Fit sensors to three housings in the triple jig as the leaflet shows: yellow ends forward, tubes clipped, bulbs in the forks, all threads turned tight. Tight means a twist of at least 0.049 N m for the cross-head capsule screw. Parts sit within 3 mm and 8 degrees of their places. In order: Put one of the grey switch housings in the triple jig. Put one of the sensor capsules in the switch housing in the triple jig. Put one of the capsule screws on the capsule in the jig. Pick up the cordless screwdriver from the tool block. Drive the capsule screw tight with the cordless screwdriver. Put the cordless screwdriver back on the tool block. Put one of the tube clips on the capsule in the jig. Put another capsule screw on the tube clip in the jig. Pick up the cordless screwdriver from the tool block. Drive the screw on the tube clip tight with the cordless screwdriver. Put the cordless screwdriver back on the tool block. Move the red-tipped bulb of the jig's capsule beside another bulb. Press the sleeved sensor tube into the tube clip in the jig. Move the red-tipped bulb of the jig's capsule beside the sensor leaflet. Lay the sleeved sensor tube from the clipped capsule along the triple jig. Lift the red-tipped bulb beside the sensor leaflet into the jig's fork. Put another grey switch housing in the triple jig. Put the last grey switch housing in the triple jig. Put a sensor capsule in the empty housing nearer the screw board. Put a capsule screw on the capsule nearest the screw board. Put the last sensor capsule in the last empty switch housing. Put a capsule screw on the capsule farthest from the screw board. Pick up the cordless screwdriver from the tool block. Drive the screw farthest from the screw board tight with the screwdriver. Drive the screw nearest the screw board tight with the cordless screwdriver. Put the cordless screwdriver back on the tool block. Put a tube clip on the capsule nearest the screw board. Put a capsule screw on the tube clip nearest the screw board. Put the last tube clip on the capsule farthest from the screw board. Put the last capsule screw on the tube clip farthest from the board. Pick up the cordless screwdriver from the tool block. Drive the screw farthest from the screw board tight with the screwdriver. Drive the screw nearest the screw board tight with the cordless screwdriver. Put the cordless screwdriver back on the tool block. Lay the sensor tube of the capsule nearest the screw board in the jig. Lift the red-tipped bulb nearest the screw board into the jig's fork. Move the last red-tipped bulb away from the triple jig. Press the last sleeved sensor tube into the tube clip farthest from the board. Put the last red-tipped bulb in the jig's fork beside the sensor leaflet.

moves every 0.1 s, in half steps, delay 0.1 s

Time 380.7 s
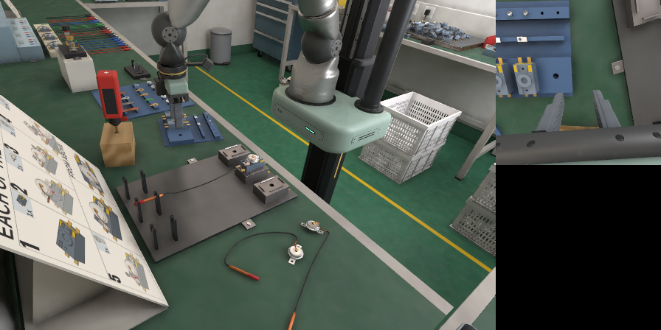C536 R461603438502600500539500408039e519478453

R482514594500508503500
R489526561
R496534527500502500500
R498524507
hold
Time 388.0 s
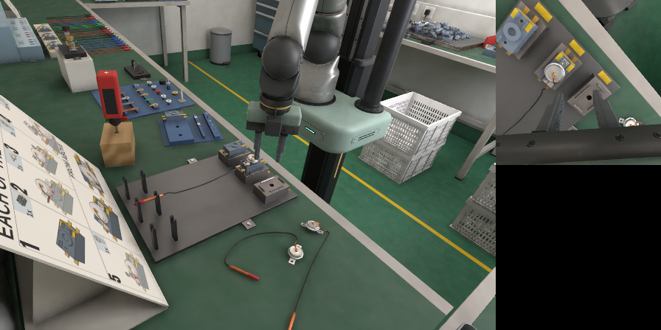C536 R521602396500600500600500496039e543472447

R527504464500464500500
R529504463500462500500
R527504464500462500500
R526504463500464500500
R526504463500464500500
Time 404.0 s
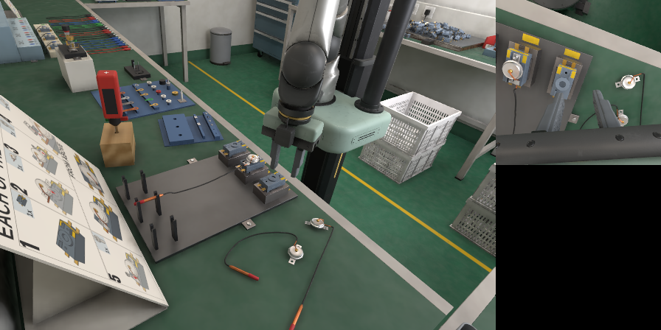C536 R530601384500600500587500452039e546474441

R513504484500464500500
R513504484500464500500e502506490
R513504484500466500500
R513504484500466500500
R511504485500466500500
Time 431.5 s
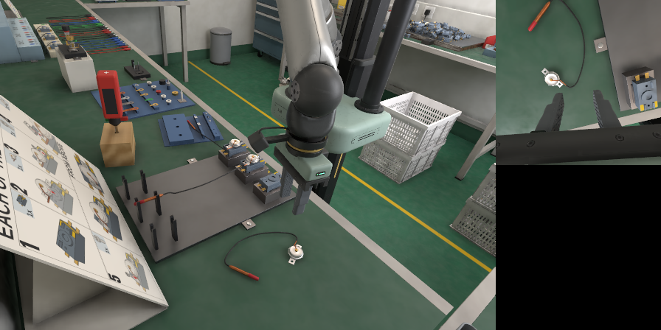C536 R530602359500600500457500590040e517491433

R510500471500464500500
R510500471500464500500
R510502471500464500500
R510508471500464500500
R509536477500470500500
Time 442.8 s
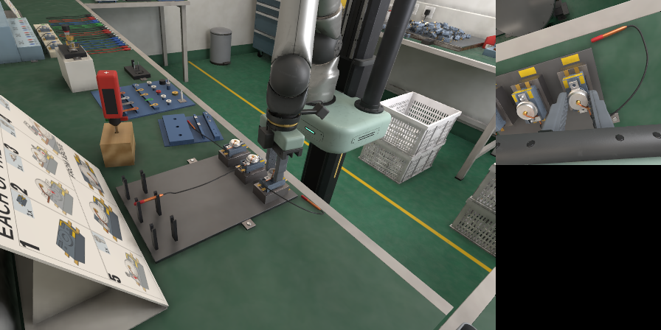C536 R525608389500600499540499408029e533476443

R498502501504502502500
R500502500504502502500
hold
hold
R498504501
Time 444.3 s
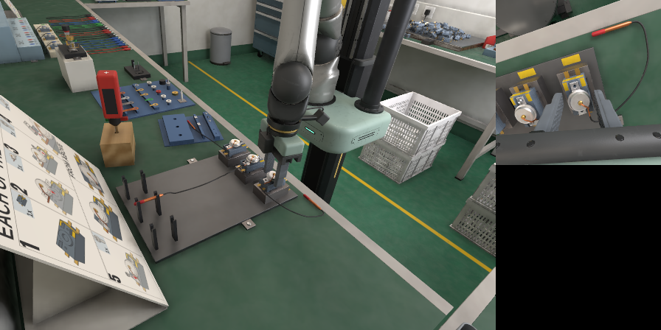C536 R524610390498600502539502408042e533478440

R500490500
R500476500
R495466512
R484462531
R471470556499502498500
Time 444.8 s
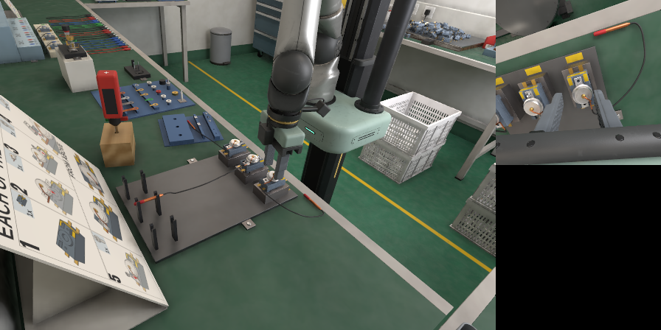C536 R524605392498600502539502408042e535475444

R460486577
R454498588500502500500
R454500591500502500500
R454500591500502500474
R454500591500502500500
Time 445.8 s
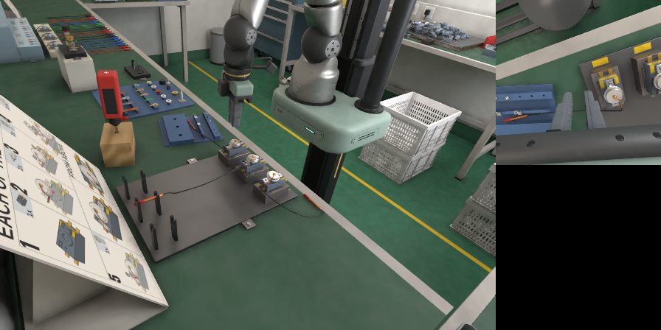C536 R499602439499600500536500407016e535467470

R454500591500502500500
R455502590500502500500
R455508590500504500500
R462526576
R471552556
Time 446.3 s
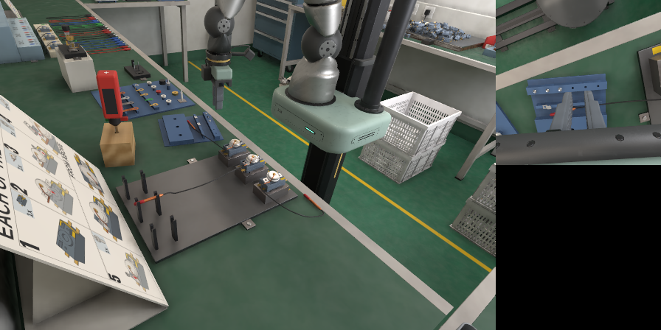C536 R486604464500600500533500406016e531467479

R481562534
R492554515
R500534503
R502514499
hold
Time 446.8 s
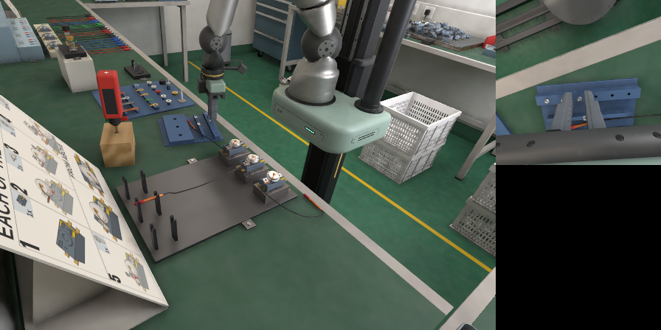C536 R483617470500600500533500406016e515474480

hold
R499510498
R499520498
R499516498
R499508498
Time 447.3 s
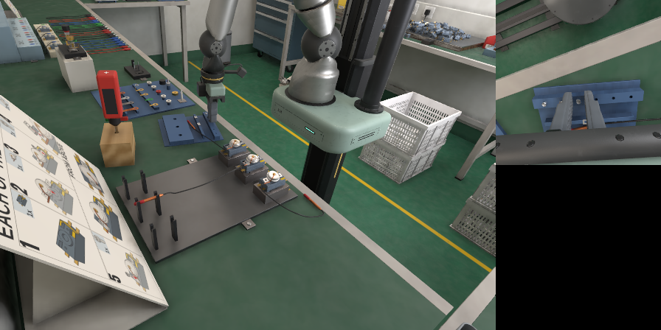C536 R482619470500600500534500406016e513475479

hold
hold
R501498502500500500494
hold
R500500500
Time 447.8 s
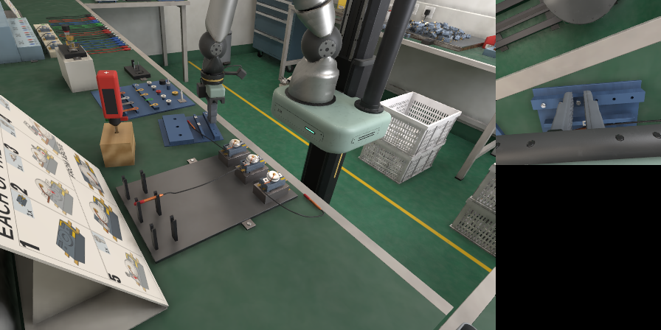C536 R482620470500600500533500406010e512476478

R500500500500500500497
hold
R500500500500500500497
hold
hold
hold
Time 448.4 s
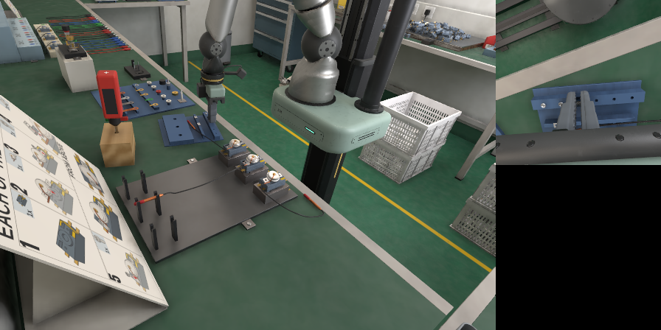C536 R482620470500600500533500406006e512476478

R500500500500500500504
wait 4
R500486500
R500466500
R502442499
R504428492
R521436466500496500500
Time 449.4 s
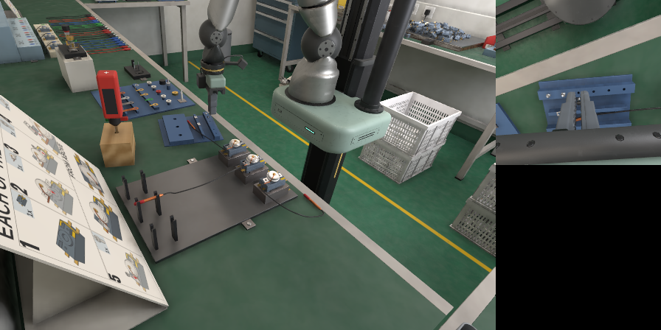C536 R483610469500600500533500406006e519472480

R538456439500494500500
R548476421500492500500
R553490414499490498500
R553498411499490498500
R553498411499492498500
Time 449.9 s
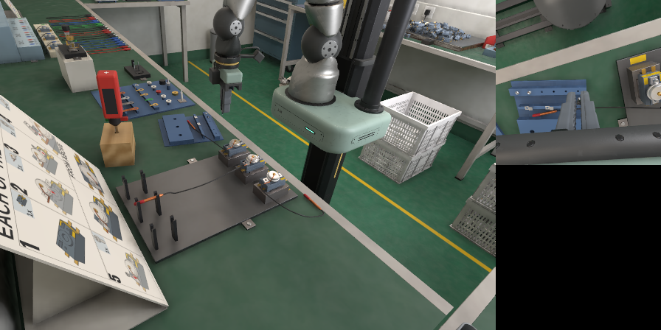C536 R494601451500600500540500408006e535466476

R552496412500492500500
R552496412500492500500e502502477
R553498411499490498500
R553498414499490498500
R555496413499492498500
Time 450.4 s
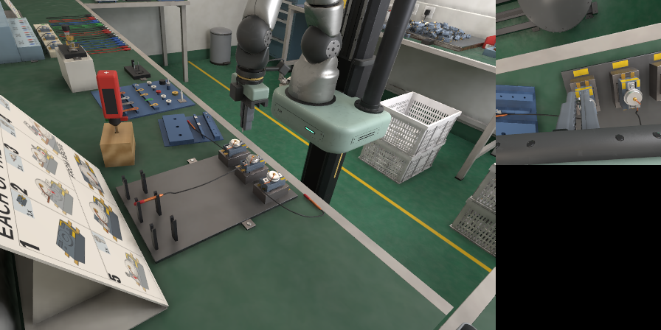C536 R509600426500600500548500412006e537466469

R553496411500492500500
R553498411498490501500
R553498414499490498500
R550502416499492498500
R545512423500492500500
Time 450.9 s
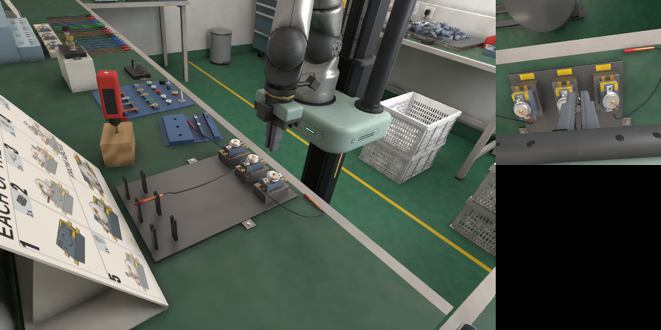C536 R525600402500600500555500416006e537469458

R530526452
R512534480
R502524496497500500500
R500508500
hold
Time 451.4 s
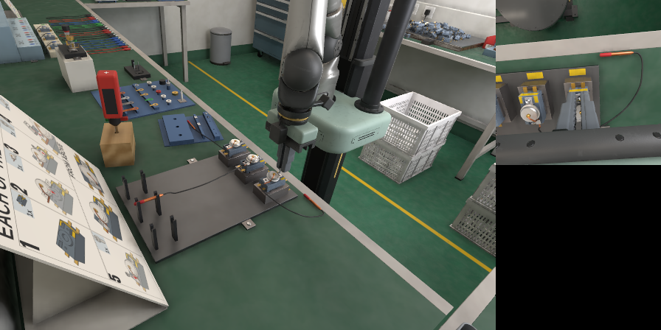C536 R530606393500600500557500418006e535474447

hold
R500506500
R500514500
R500516500
R500514500
hold
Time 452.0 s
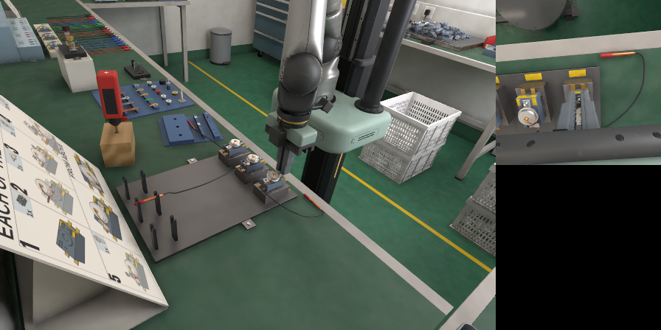C536 R530608393500600500557500418006e534475445

hold
hold
R500502500500500500510
R500502500500500500509
hold
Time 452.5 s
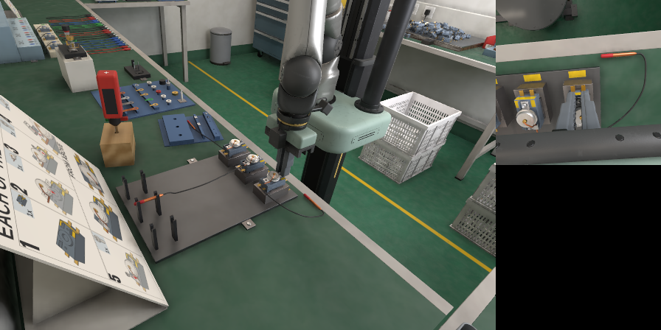C536 R530609393500600500557500418016e534475444

hold
R500488500
R500468500
R482454507500494500500
R451450520500484500500
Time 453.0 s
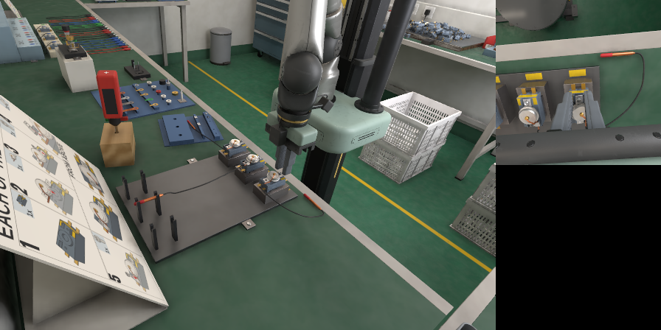C536 R530606393500600500557500418015e535474447

R426452530500476500500
R415456535500470500500
R410458536500468500500
R409460537500468500500
R410460539500468500540
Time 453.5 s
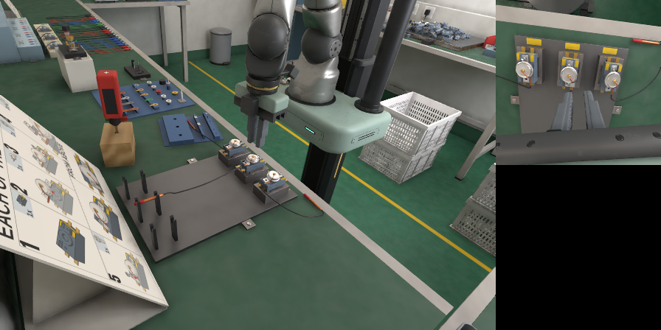C536 R510593401500600499575500434015e533469461

R410462539503468500540
R409460537503468500532
R409460537500468500500
R407460539500470500500
R407460539501470502500
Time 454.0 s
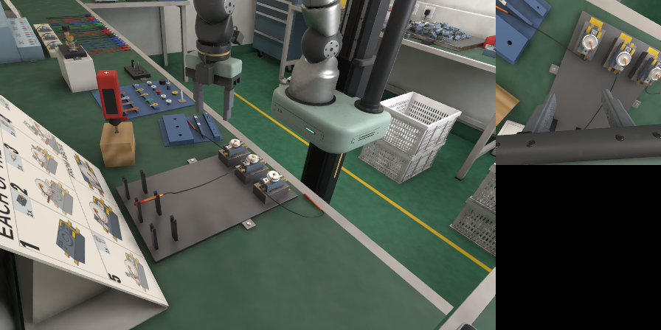C536 R485581411500600500591500459062e529469469

R407462536501468502500
R408462530500468500500e461514522
R406460524500468500500
R403460521500468500500
R402462514500468500500
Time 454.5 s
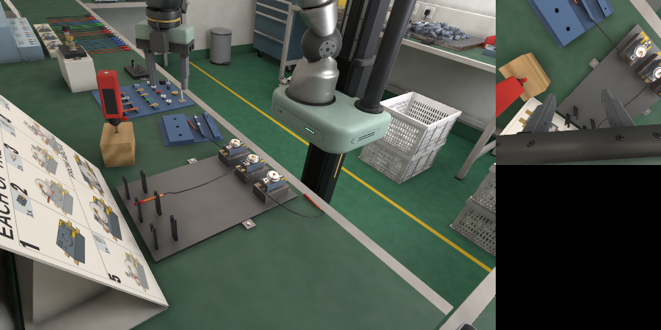C536 R459570420500600500599500489062e520472474

R401462507500470500500
R402462504500470503500
R403464503500470503500
R422484500500476500500
R455516499500486500500
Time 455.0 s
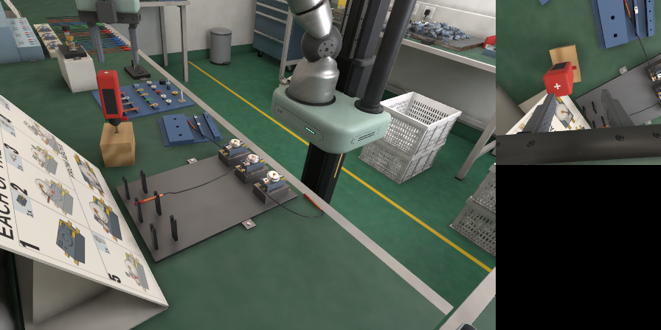C536 R432559422500600500598500519062e503482474

R480526498
hold
hold
hold
R501522502
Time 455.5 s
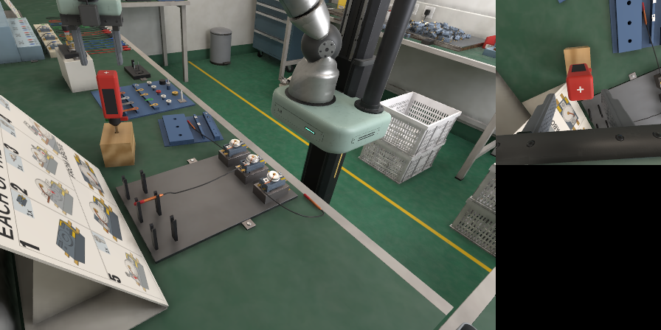C536 R425562422500600500597500525062e498486473

R502546506500498500500
R501562507
R502568506
R501564504
R500556503
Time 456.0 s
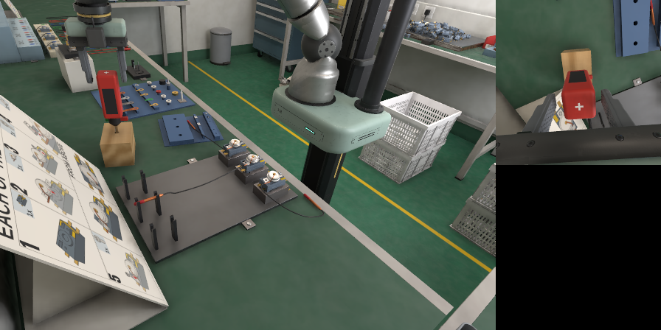C536 R426575423500600500597500526062e496488474

R500548500
R502538499
R501524502
hold
hold
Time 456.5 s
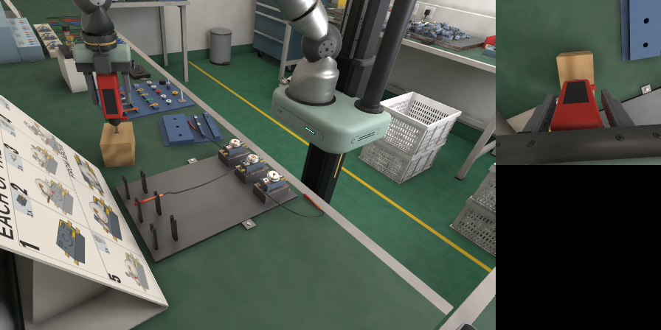C536 R426587424500600500597500525062e492492473

R500500500500500500460
R500500500500500500460
R500500500500500500476
R503500500
hold
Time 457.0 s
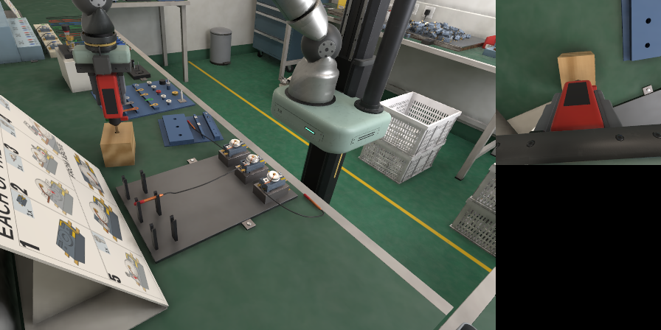C536 R426587424499600500597501525042e492492473

hold
R503478500
R503452500
R500428500
R502414499
R504408499
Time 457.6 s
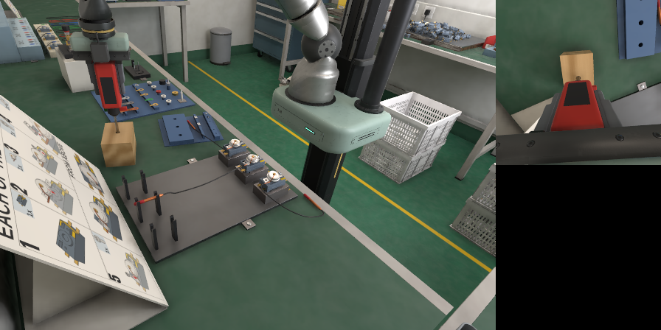C536 R426578424500600500597500526042e495489474

R513414497500502500500
R545450486500506500500e536468506
R582484473500510500500
R599500469500512500500
R601502468500512500500
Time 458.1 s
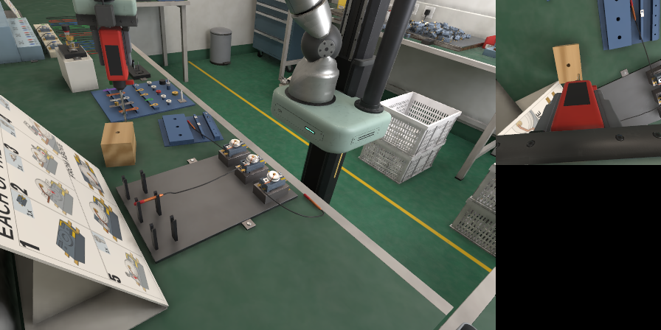C536 R436562421500600500598500521042e505480475

R599504469500510500500
R599504469500510500500
R599504469500512500500
R599504469500512500500
R599504469499512498500
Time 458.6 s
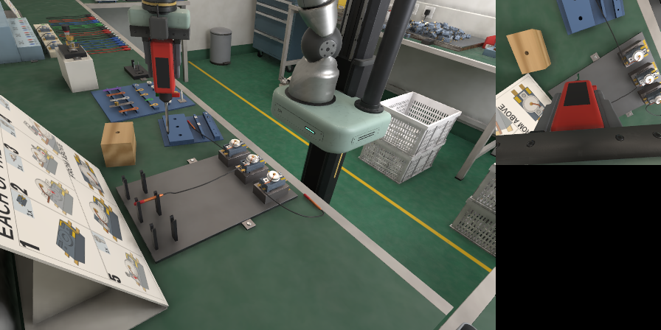C536 R464563412499600500599501510042e523471473

R599502469500512497500
R599502469502512499500
R598504470500510500500
R599504469500510500500
R599504469500512500500
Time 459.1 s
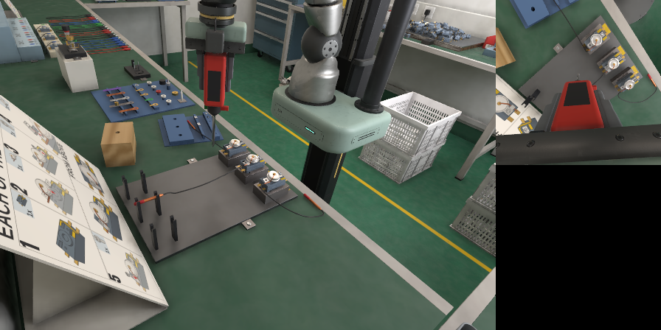C536 R492565404499600500600501499042e537466472

R599504469500512500500
R599504469499510498500
R598504470499510498500
R591504471500510500500
R563514481500508500500
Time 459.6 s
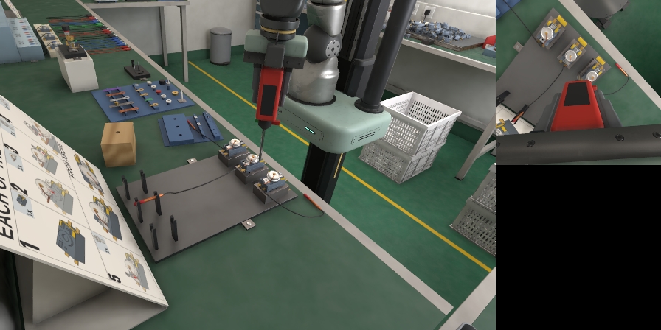C536 R519567396499600500599501488042e546464471

R532524489
R512516495
R504504499
hold
hold
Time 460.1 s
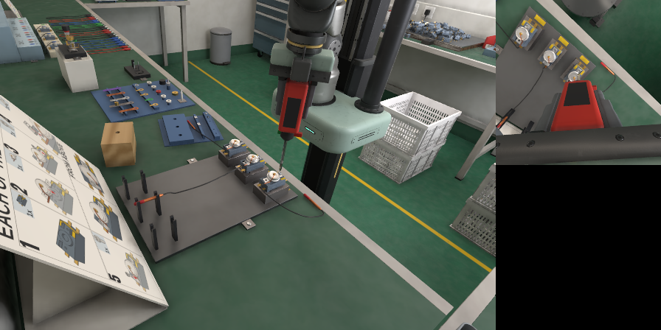C536 R529571393499600500599501484042e546465468

hold
hold
R500506503
R501514507
R501516504
R501514502
